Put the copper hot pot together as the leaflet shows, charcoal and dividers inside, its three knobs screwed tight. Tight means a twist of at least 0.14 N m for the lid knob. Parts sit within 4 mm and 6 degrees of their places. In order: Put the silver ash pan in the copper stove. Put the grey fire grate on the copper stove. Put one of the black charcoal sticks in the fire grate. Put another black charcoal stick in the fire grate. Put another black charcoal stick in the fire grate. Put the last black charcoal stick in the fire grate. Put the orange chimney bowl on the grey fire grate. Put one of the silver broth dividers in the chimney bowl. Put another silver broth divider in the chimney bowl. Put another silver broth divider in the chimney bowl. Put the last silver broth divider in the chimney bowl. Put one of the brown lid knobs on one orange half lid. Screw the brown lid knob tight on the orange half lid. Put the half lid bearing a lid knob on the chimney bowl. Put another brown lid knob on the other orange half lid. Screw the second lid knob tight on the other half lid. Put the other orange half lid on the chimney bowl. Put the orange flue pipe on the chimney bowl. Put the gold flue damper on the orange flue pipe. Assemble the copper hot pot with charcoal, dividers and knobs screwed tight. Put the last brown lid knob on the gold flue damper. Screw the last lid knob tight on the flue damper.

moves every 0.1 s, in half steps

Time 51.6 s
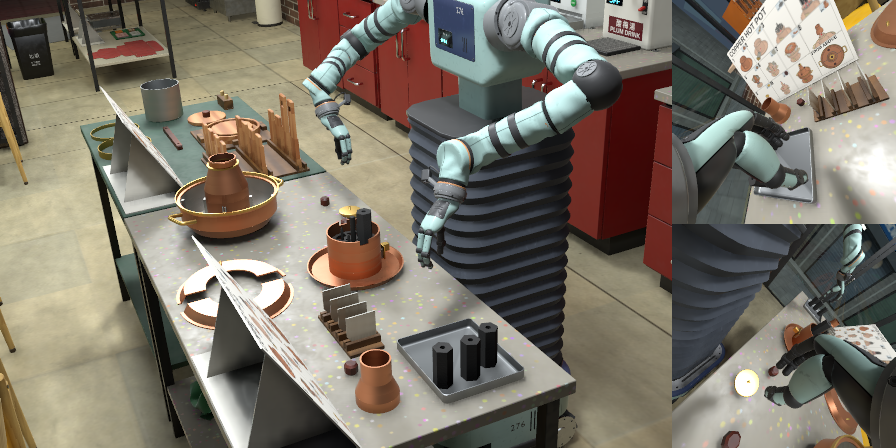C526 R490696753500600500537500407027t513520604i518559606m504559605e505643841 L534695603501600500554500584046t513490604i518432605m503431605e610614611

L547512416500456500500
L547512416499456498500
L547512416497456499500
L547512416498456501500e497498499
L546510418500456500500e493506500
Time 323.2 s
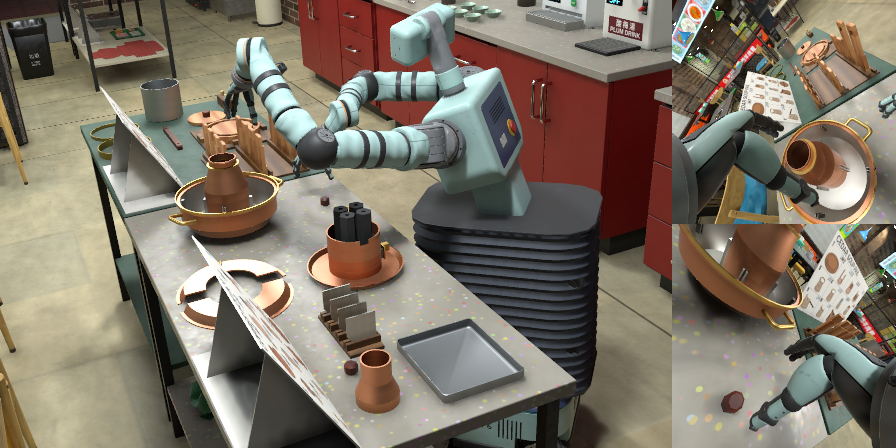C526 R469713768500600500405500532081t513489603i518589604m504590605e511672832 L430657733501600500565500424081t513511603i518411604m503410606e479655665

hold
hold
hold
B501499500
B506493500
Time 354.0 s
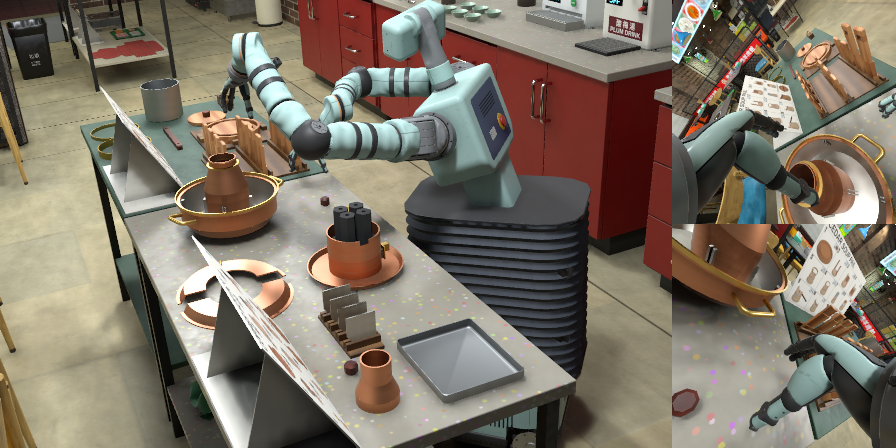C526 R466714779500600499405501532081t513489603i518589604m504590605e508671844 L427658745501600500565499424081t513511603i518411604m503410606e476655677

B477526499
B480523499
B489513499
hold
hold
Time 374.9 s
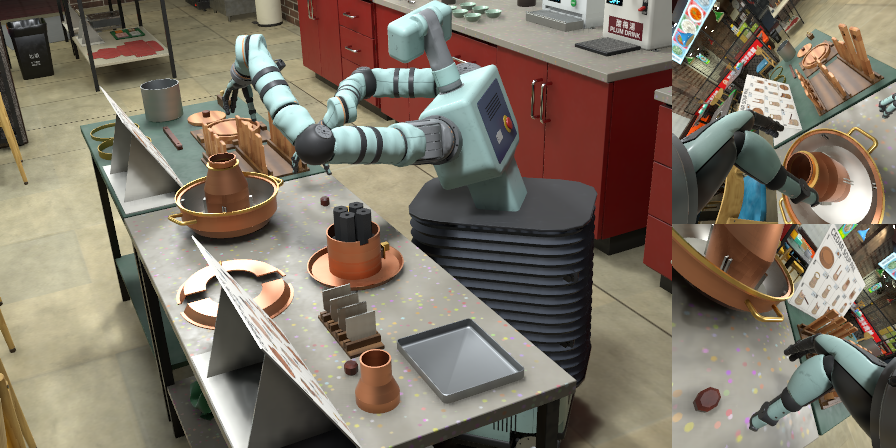C526 R468713775500600500405500532081t513489603i518589604m504590605e510672841 L429657740500600501565500424081t513511603i518411604m503410606e477655674

B518481500
B508491500
hold
hold
hold
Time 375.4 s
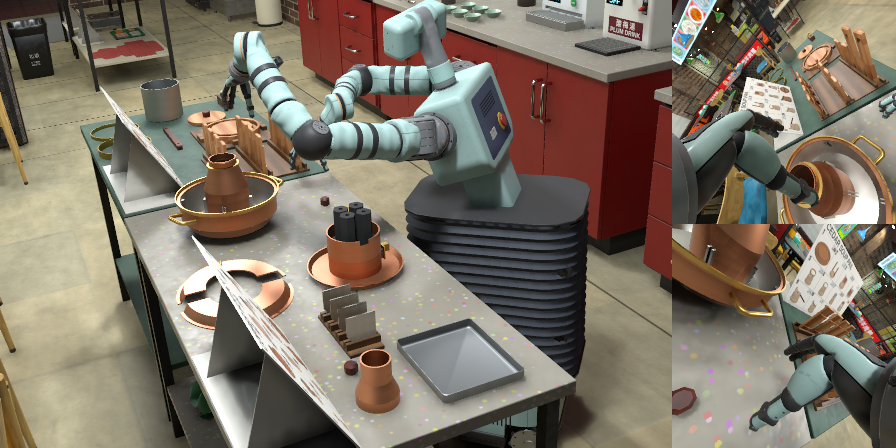C526 R466713781500600500405500532081t513489603i518589604m504590605e507671847 L427657746500600501565501424081t513511603i518411604m503410606e476655679

hold
hold
hold
hold
hold
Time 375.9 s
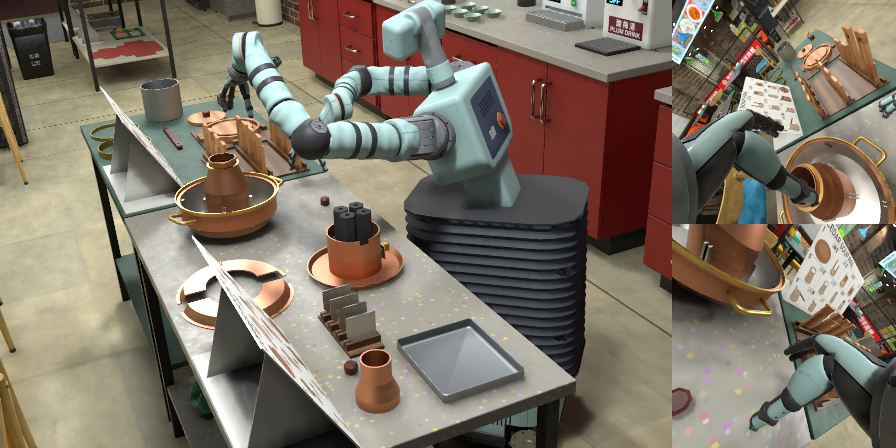C526 R465713782500600500405500532081t513489603i518589604m504590605e507672847 L427657747500600501565500424081t513511603i518411604m503410606e475655680

hold
hold
hold
hold
hold
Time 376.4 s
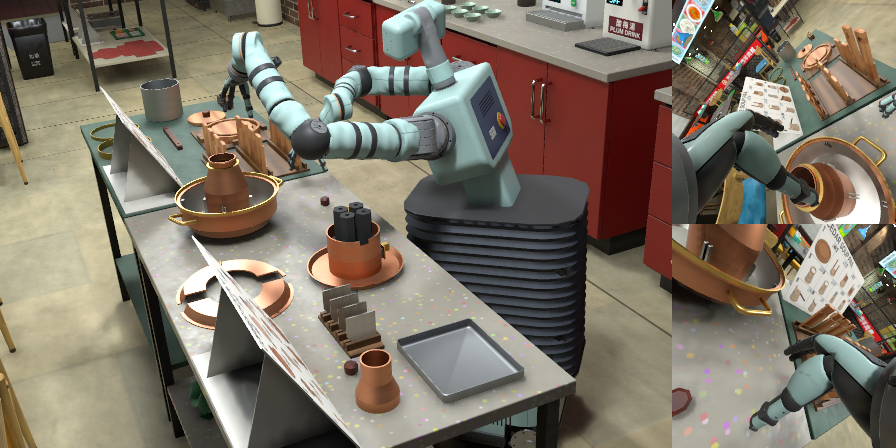C526 R465713782500600500405500532081t513489603i518589604m504590605e507672847 L426657747501600501565500424081t513511603i518411604m503410606e475655680

hold
hold
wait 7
B499501500
B494507500
B485517500
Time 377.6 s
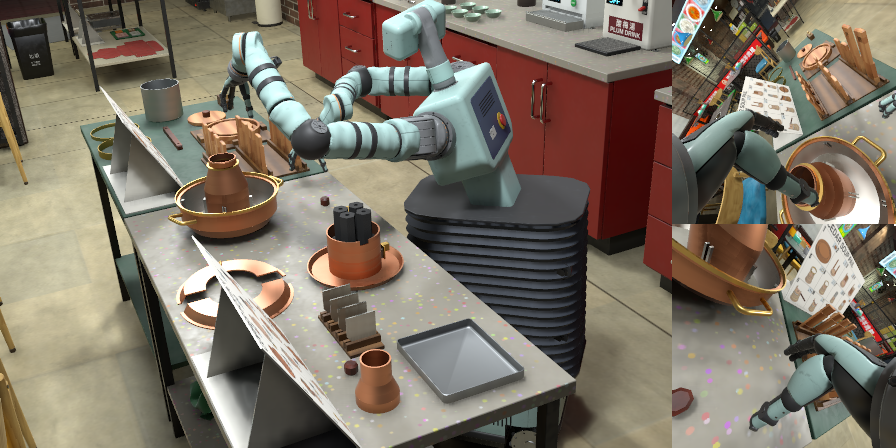C526 R465714782500600499405500532081t513489603i518589604m504590605e508672845 L427657747501600500565500424081t513511603i518411604m503410606e476655678

B477525500
B477526501
B484518501
hold
hold
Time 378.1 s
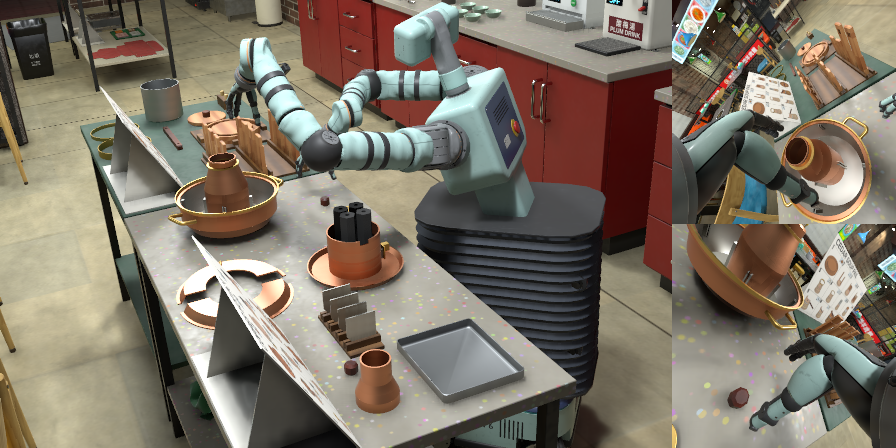C526 R471713766500600501405500532081t513489603i518589604m504590605e512672833 L432657730500600501565501424081t513511603i518411604m503410606e480655666

hold
hold
hold
hold
hold
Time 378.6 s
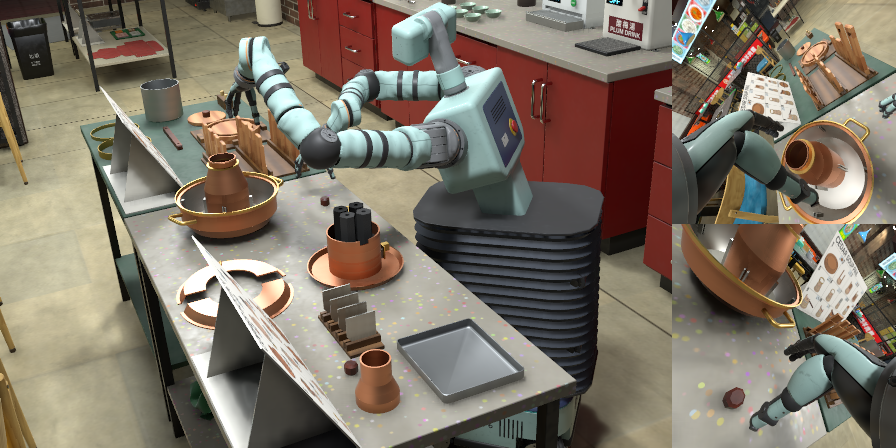C526 R470713767500600500405500532081t513489603i518589604m504590605e512671833 L432657732500600501565500424081t513511603i518411604m503410606e481655665

hold
hold
hold
hold
hold
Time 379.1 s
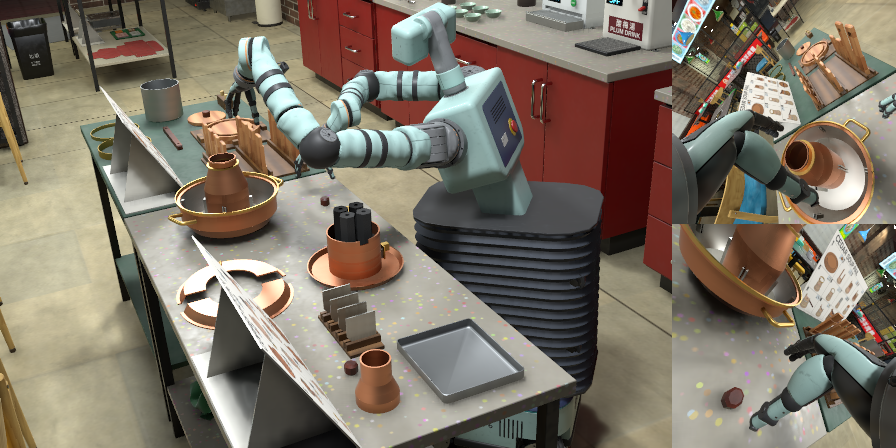C526 R470713768500600500405500532081t513489603i518589604m504590605e512672833 L431657733501600501565500424081t513511603i518411604m503410606e480655665

hold
B503497500
B512489499
B522480499
B527476499
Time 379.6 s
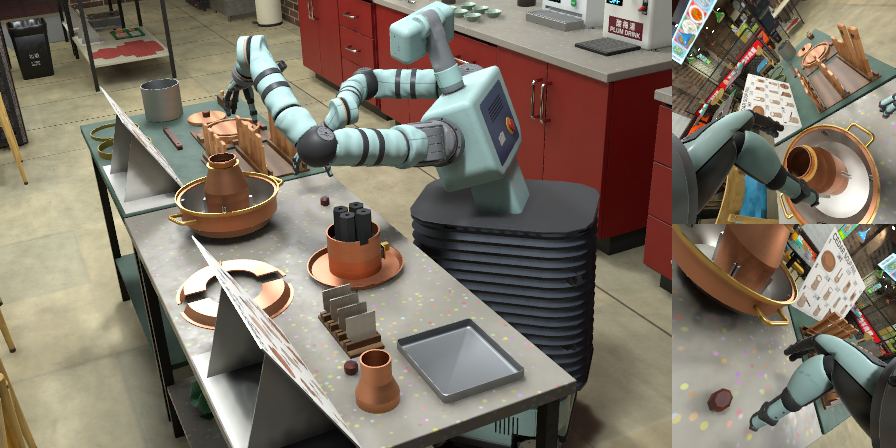C526 R469713771500600501405500532081t513489603i518589604m504590605e510672840 L430657736500600501565501424081t513511603i518411604m503410606e477655672

B524478498
B514487499
hold
hold
hold
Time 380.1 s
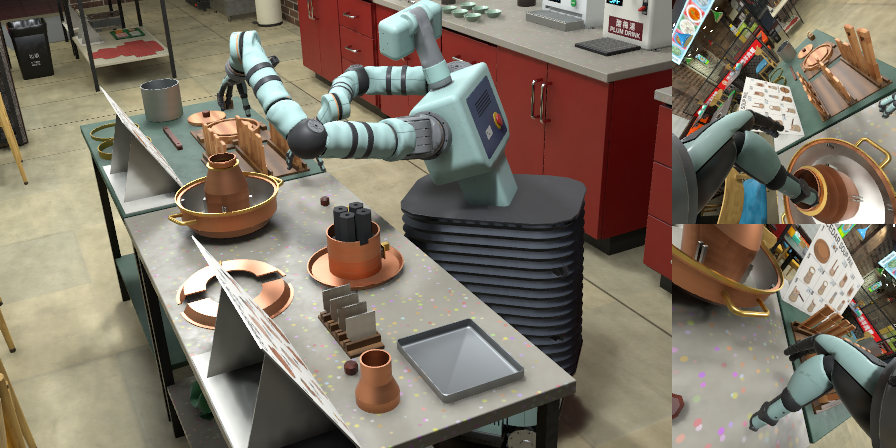C526 R464713782500600500405500532081t513489603i518589604m504590605e506671847 L425657747500600501564501423081t513511603i518411604m503410606e474655680

hold
hold
hold
hold
hold
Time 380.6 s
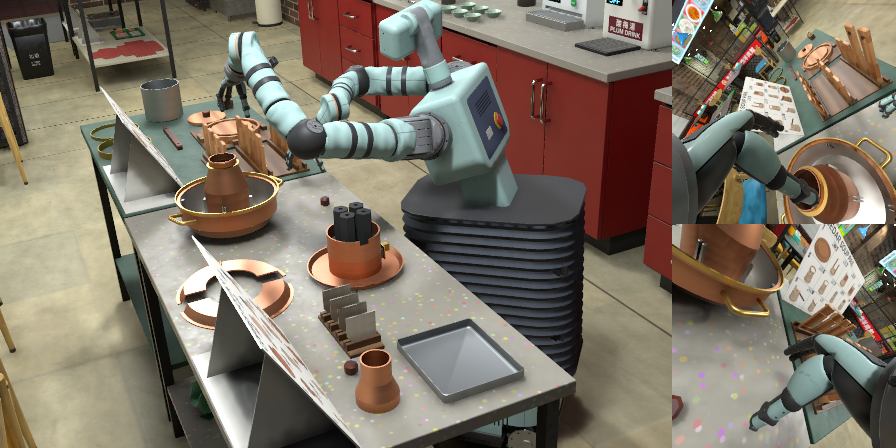C526 R463713783500600500405500532081t513489603i518589604m504590605e506672848 L424657748501600500564500423081t513511603i518411604m503410606e473655680

hold
hold
hold
hold
hold
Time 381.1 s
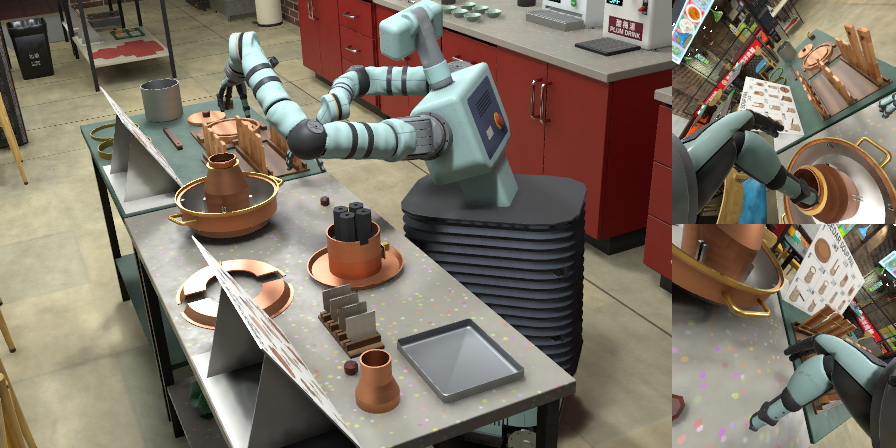C526 R463713783500600500405500532081t513489603i518589604m504590605e506672848 L425657748501600500564500423081t513511603i518411604m503410606e473655680

hold
hold
hold
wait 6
B498502500
B490511501
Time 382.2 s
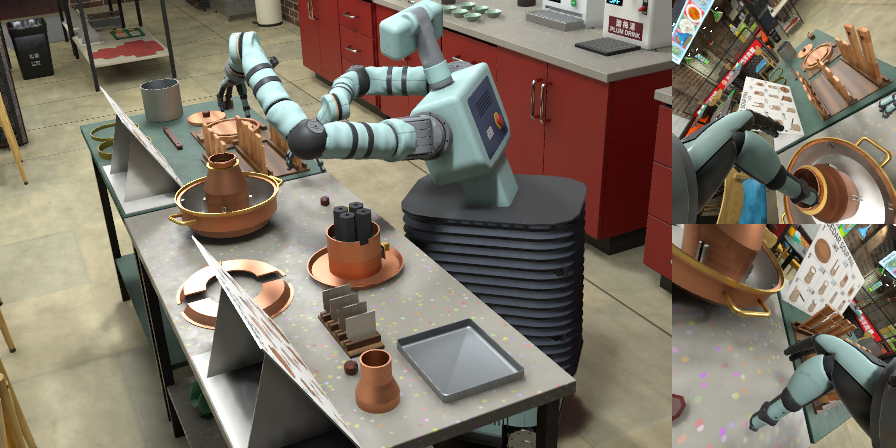C526 R463713783500600500405500532081t513489603i518589604m504590605e506672847 L425657748501600500564500423081t513511603i518411604m503410606e473655680

B480520501
B476525501
B479522501
B487513501
hold
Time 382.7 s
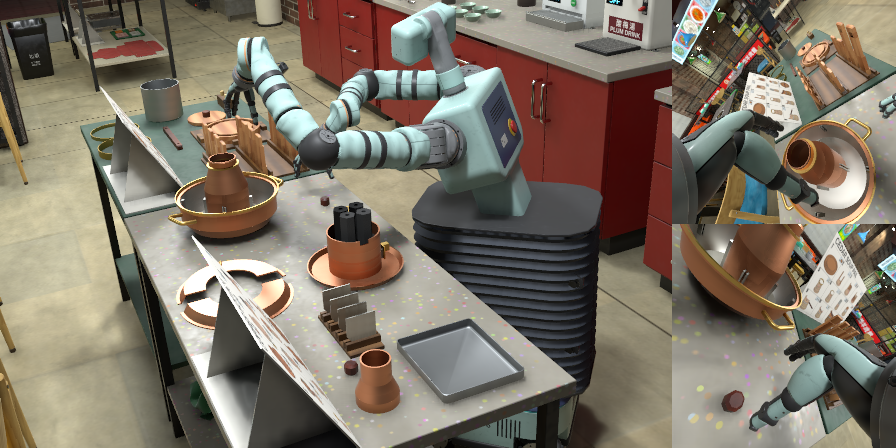C526 R470713766500600501405499532081t513489603i518589604m504590605e511672833 L431657731500600502565501424081t513511603i518411604m503410606e479655666

hold
hold
hold
hold
hold
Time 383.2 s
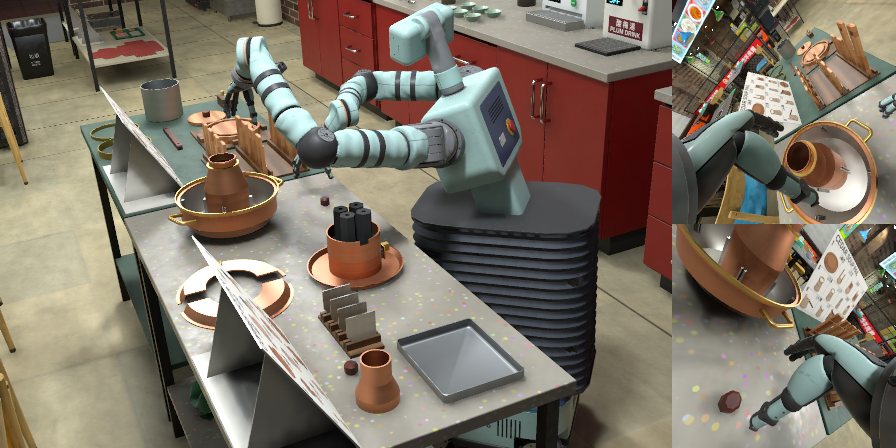C526 R469713768500600500405500532081t513489603i518589604m504590605e511671833 L430657733500600501565500424081t513511603i518411604m503410606e479655666

hold
hold
hold
hold
hold
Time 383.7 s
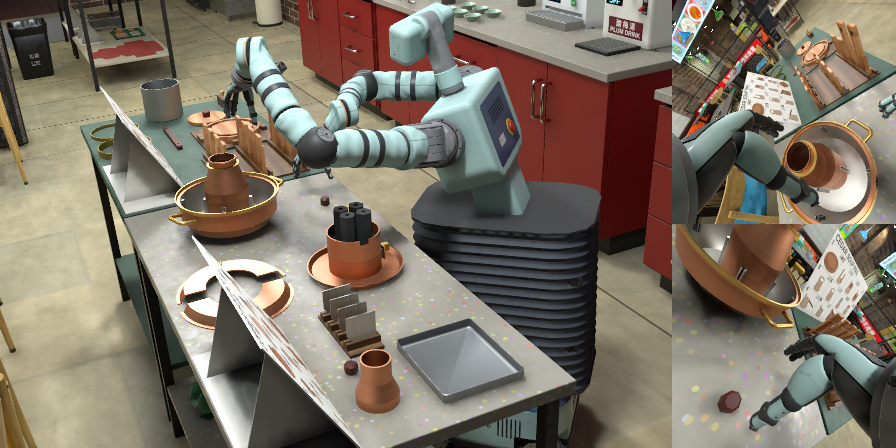C526 R469713768500600500405500532081t513489603i518589604m504590605e511672833 L430657733501600501565500424081t513511603i518411604m503410606e479655666

hold
B501499500
B507493500
B516484500
B523478499
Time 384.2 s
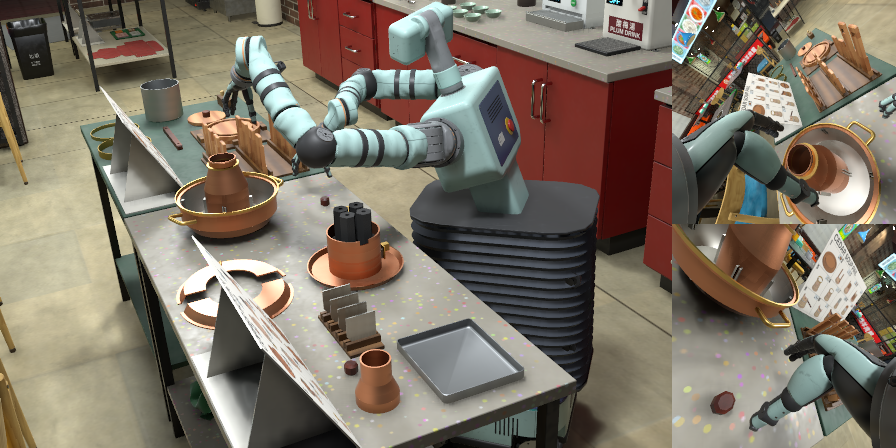C526 R467713772500600500405500532081t513489603i518589604m504590605e509672838 L429657736500600501565501424081t513511603i518411604m503410606e477655671

B523478499
B516484500
hold
hold
hold
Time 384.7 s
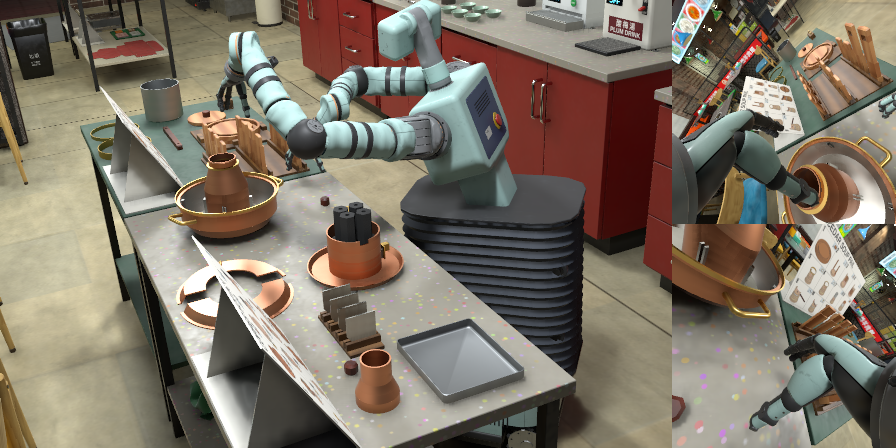C526 R463713782500600500405500532081t513489603i518589604m504590605e505671846 L425657747500600501565500424081t513511603i518411604m503410606e474655679

hold
hold
hold
hold
hold
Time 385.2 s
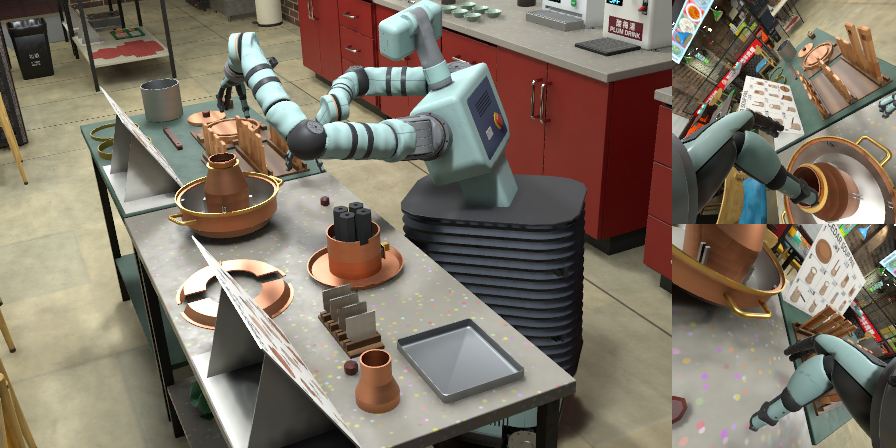C526 R463713782500600500405500532081t513489603i518589604m504590605e505672847 L424657747501600500565500424081t513511603i518411604m503410606e473655679

hold
hold
hold
hold
hold
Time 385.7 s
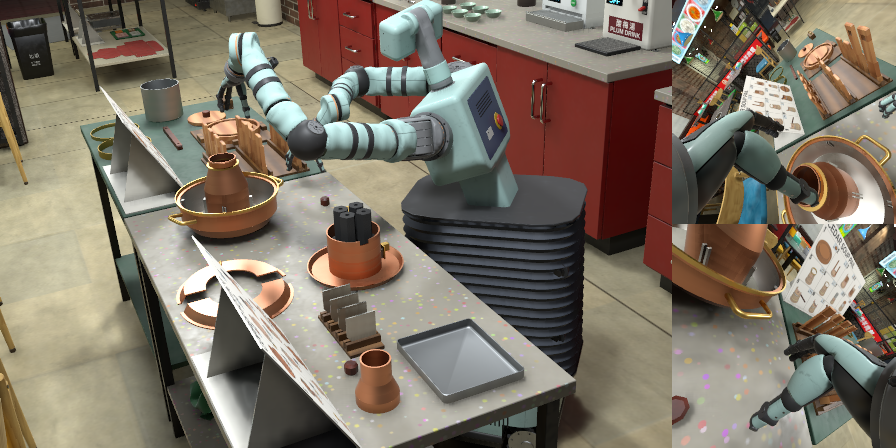C526 R463713782500600500405500532081t513489603i518589604m504590605e505672847 L424657747501600500565500424081t513511603i518411604m503410606e473655679

hold
hold
hold
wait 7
B496504500
B487513499
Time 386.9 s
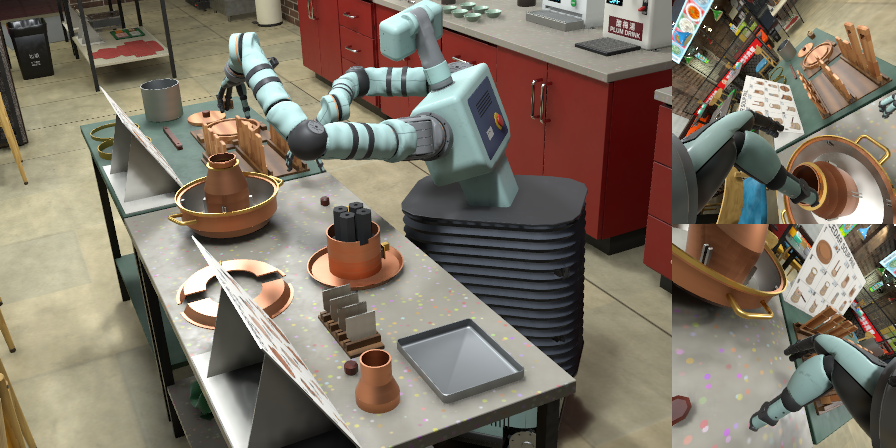C526 R464714781500600499405501532081t513489603i518589604m504590605e506672846 L425658746501600500565500424081t513511603i518411604m503410606e474655678

B479522498
B476525498
B481520499
B491509500
hold
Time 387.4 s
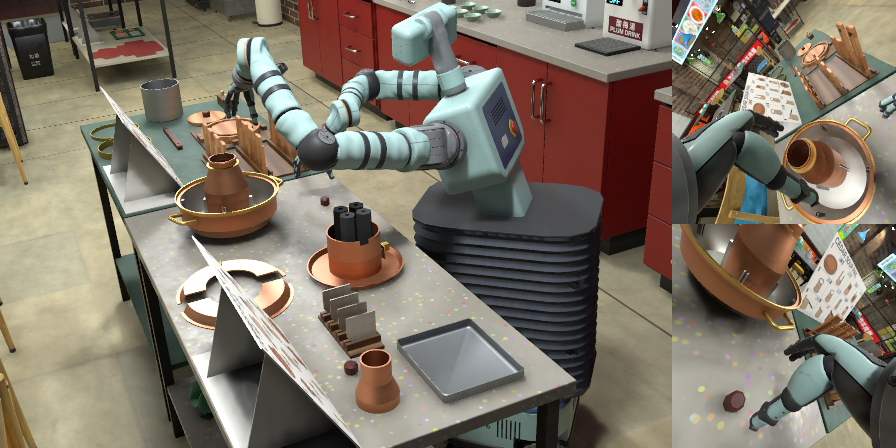C526 R469713767500600501405500533081t513489603i518589604m504590605e511672833 L430657732500600501564501423081t513511603i518411604m503410606e478655666

hold
hold
hold
hold
hold
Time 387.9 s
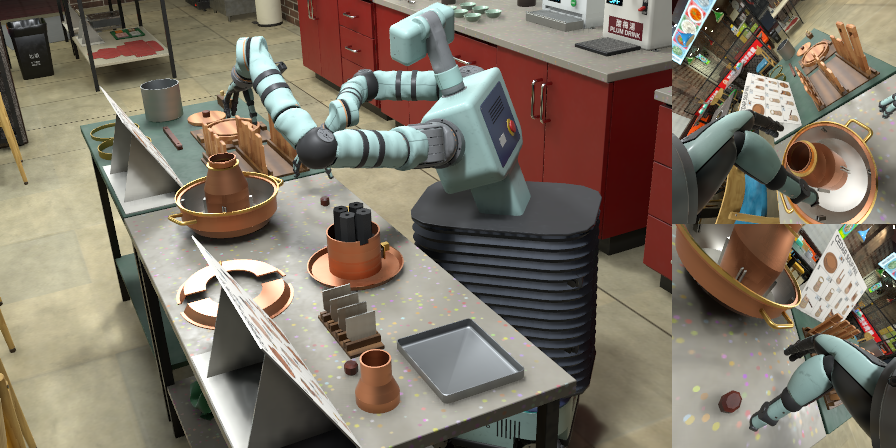C526 R469713768500600500405500532081t513489603i518589604m504590605e511671833 L430657733500600501564500423081t513511603i518411604m503410606e479655666

hold
hold
hold
hold
hold
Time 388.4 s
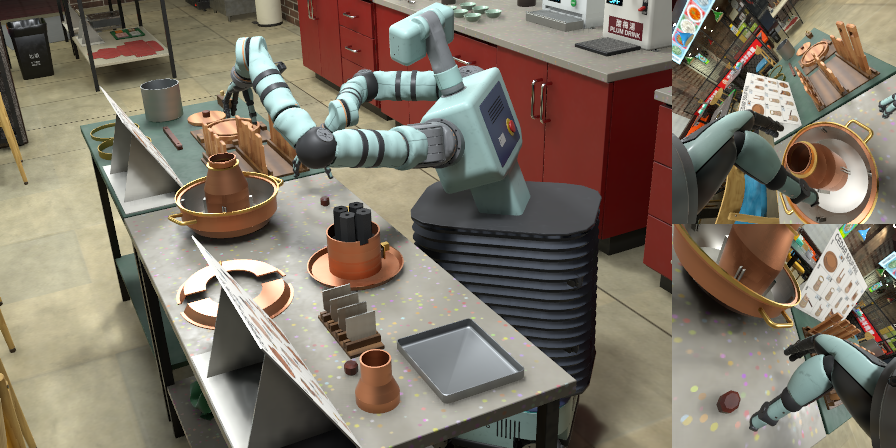C526 R469713769500600500405500533081t513489603i518589604m504590605e511672833 L430657734501600501564500423081t513511603i518411604m503410606e478655666

hold
B502498500
B509489500
B517479500
L500498514 B522473500
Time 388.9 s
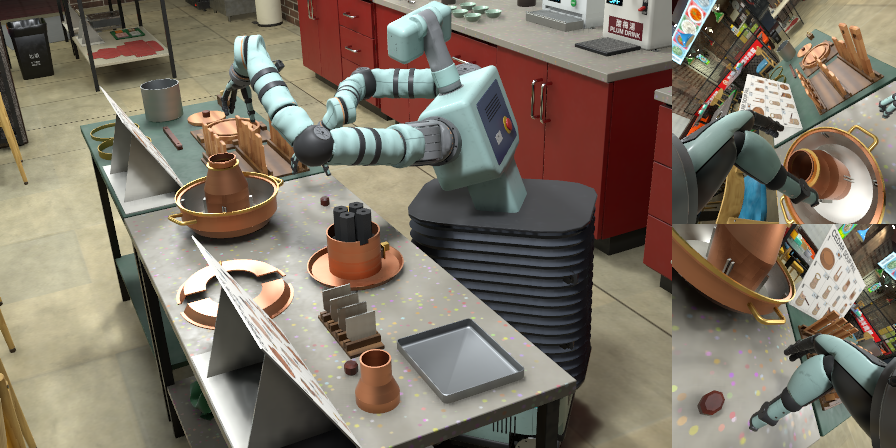C526 R466713776500600500405500533081t513489603i518589604m504590605e510672840 L428657741500600501564500423081t513511603i518411604m503410606e476655673

B520475500
B512485500
hold
hold
R504496492
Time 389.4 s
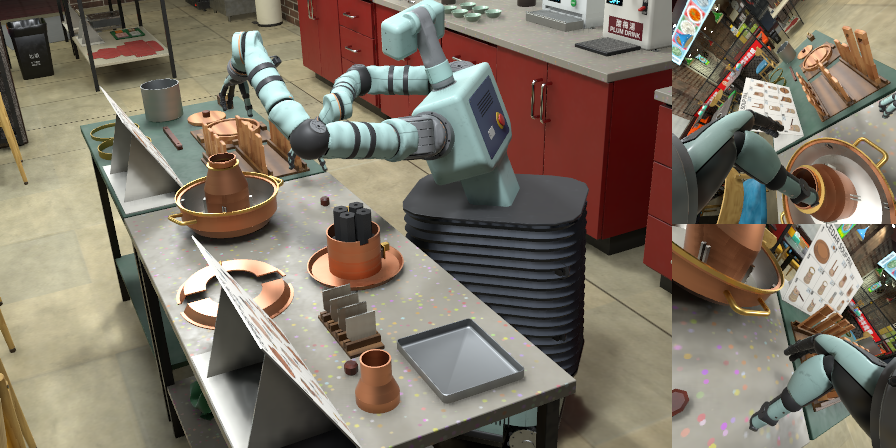C526 R465713782500600500405500532081t513489603i518589604m504590605e507671848 L426657747500600501564501423081t513511603i518411604m503410606e475655680

hold
hold
hold
hold
hold
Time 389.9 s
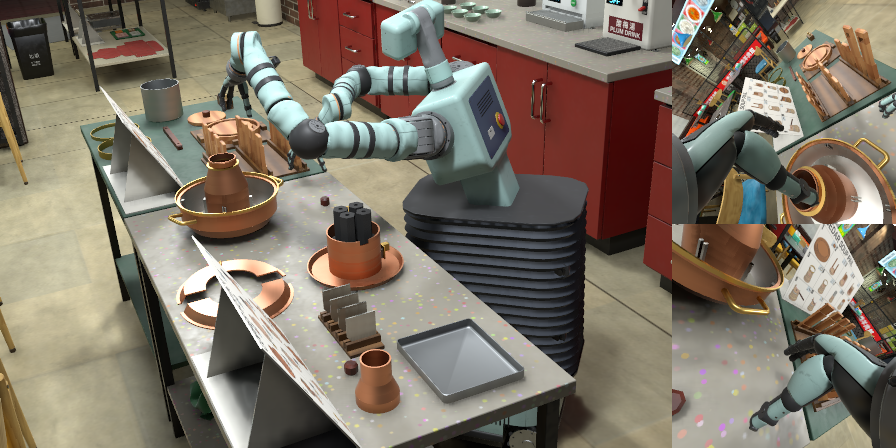C526 R464713783500600500405500533081t513489603i518589604m504590605e507672848 L426657748501600501564500423081t513511603i518411604m503410606e474655681

hold
hold
hold
hold
hold
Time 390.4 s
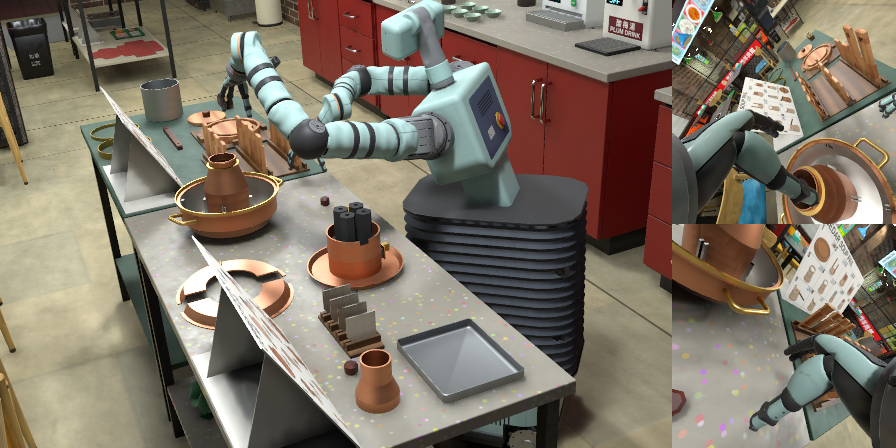C526 R464713783500600500405500533081t513489603i518589604m504590605e507672848 L426657749501600501564500423081t513511603i518411604m503410606e474655681

hold
hold
hold
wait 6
B498502500
B492510500
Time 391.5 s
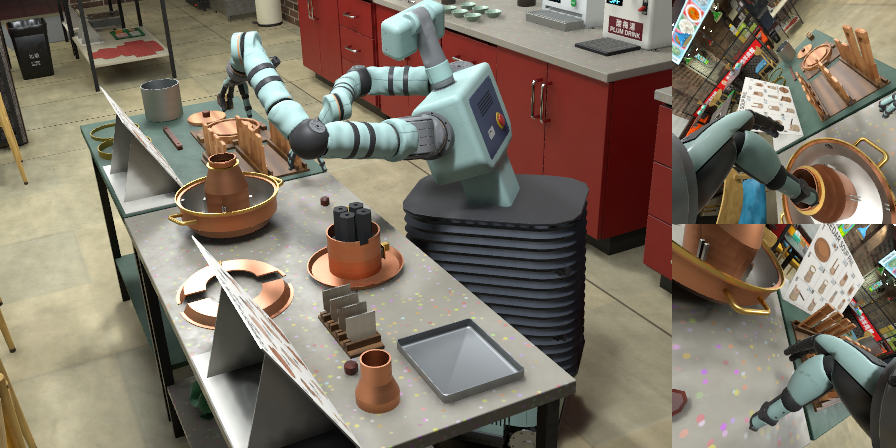C526 R465714783500600500405500533081t513489603i518589604m504590605e507672848 L426657748501600500564500423081t513511603i518411604m503410606e474655680

B483521501
B477527501
B479526501
B487516501
hold
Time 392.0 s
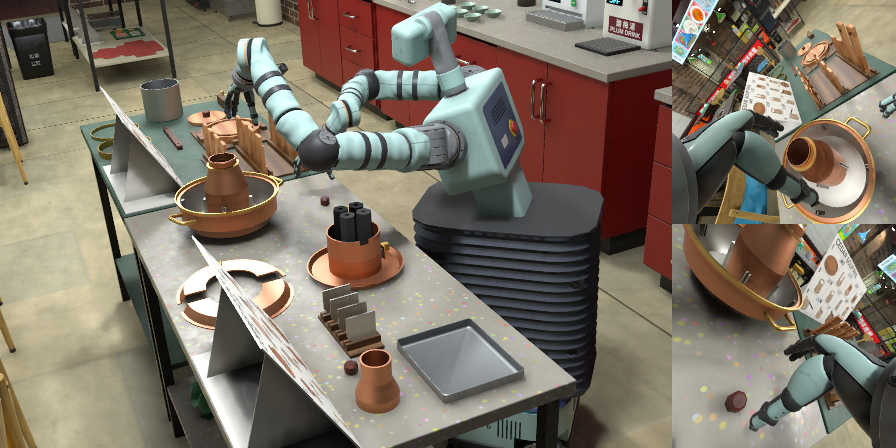C526 R469713766500600501405500532081t513489603i518589604m504590605e511672833 L431657730500600502565501424081t513511603i518411604m503410606e479655666

hold
hold
hold
hold
hold
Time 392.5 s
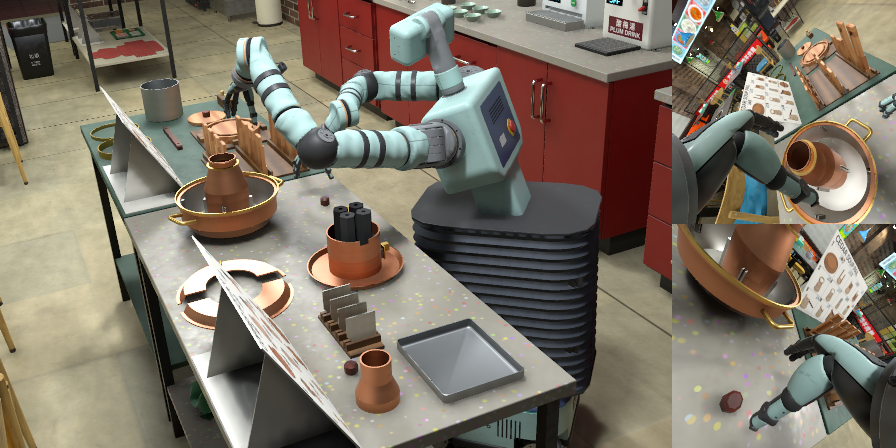C526 R469713768500600500405500532081t513489603i518589604m504590605e511671833 L430657732500600501565500424081t513511603i518411604m503410606e479655665

hold
hold
hold
hold
hold
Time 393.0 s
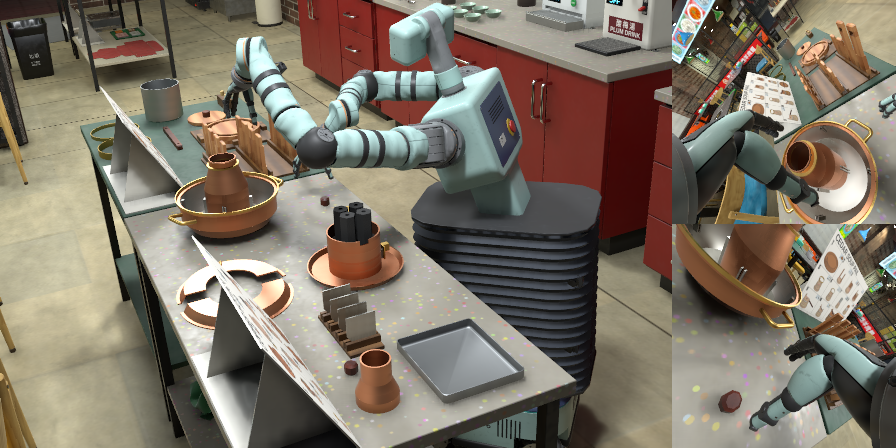C526 R469713768500600500405500532081t513489603i518589604m504590605e511672833 L430657733501600501564500424081t513511603i518411604m503410606e479655666

hold
hold
B506494500
B515483500
B522475500
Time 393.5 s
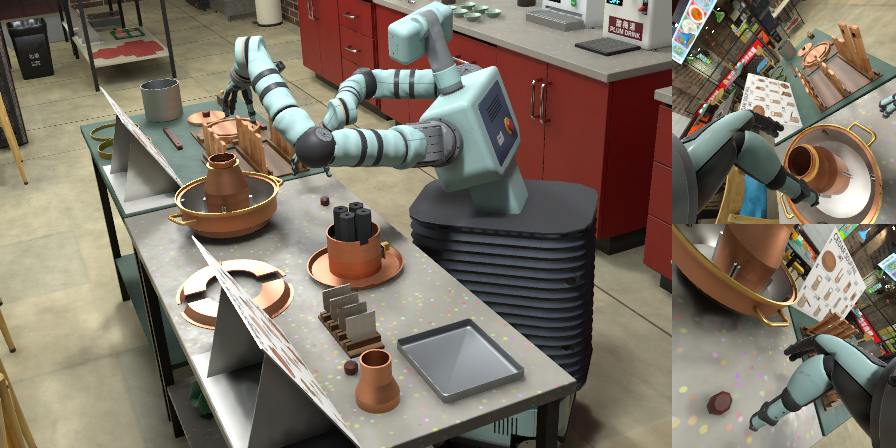C526 R467713773500600500405500532081t513489603i518589604m504590605e510672838 L428657738500600501565501424081t513511603i518411604m503410606e477655670

B524475499
B518481499
B508491500
L511492481
hold
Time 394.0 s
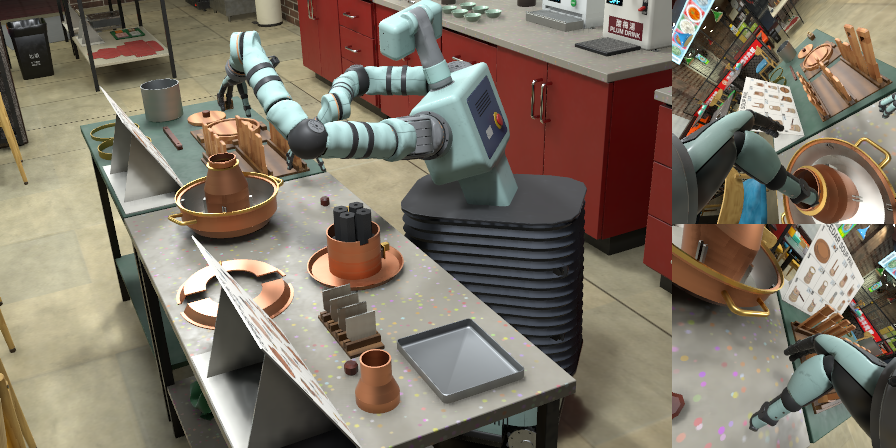C526 R464713782500600500405500532081t513489603i518589604m504590605e506671848 L425657747500600501564500424081t513511603i518411604m503410606e474655680

hold
hold
hold
hold
hold
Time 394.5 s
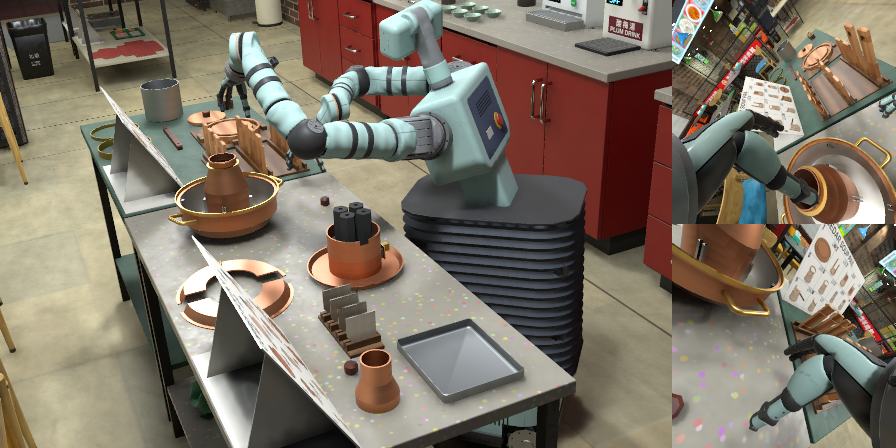C526 R463713783500600500405500532081t513489603i518589604m504590605e506672848 L425657748501600500564500423081t513511603i518411604m503410606e473655680

hold
hold
hold
hold
hold
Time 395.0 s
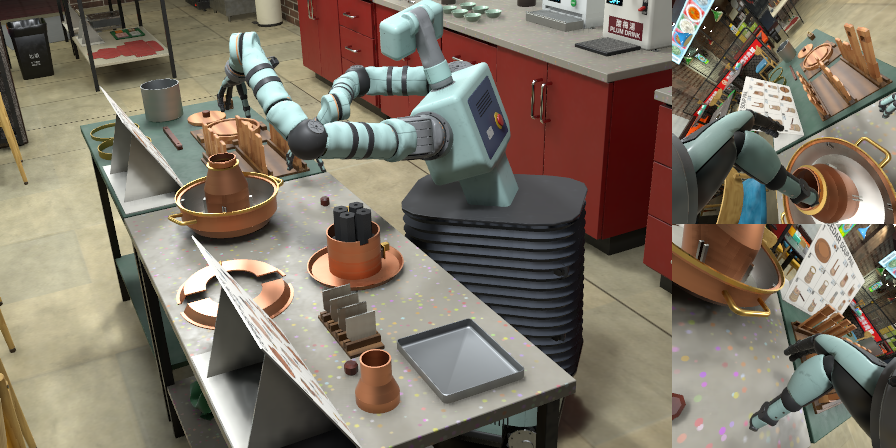C526 R464713783500600500405500532081t513489603i518589604m504590605e506672848 L425657748501600500564500424081t513511603i518411604m503410606e473655680

hold
hold
hold
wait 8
B494506500
B483515501
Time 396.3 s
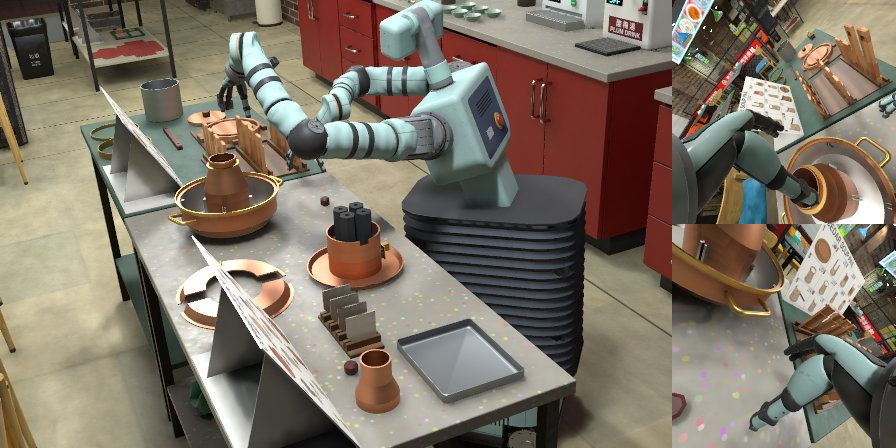C526 R464714782500600499405501532081t513489603i518589604m504590605e506672846 L425658748501600500564500424081t513511603i518411604m503410606e474655679

B475522501
B475523501
B481518501
B491508500
hold
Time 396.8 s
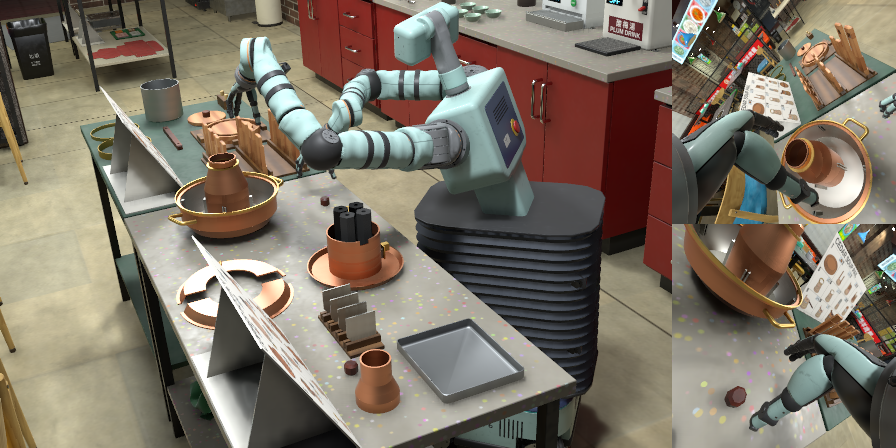C526 R471713767500600501405500532081t513489603i518589604m504590605e512672834 L432657731500600501565501424081t513511603i518411604m503410606e480655666

hold
hold
hold
hold
hold
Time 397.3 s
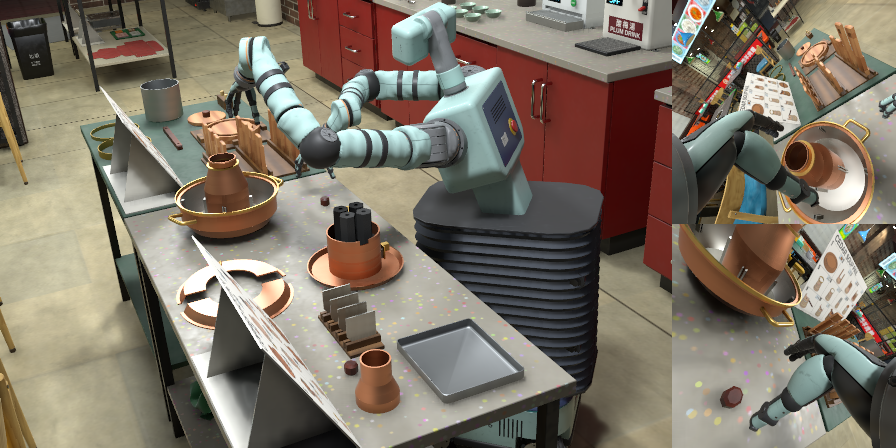C526 R470713768500600500405500532081t513489603i518589604m504590605e512671833 L432657733500600501565500424081t513511603i518411604m503410606e480655666

hold
hold
hold
hold
hold
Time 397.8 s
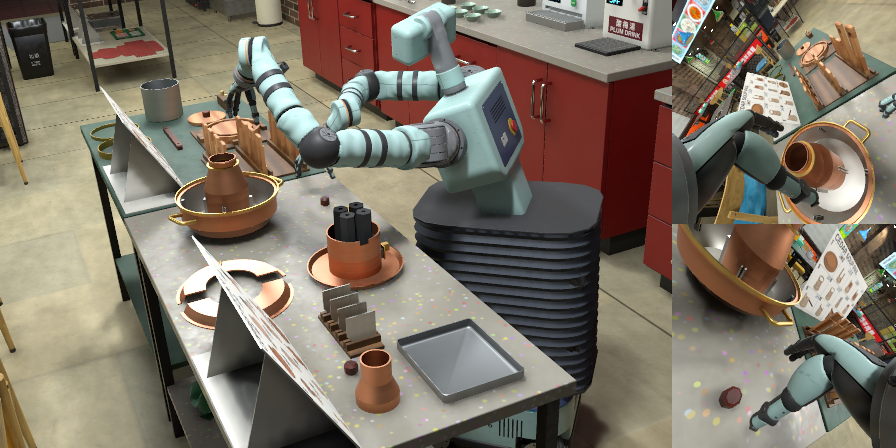C526 R470713769500600500405500532081t513489603i518589604m504590605e512672834 L431657734501600501565500424081t513511603i518411604m503410606e480655666

hold
B503498500
B511490500
B521481500
B526477499
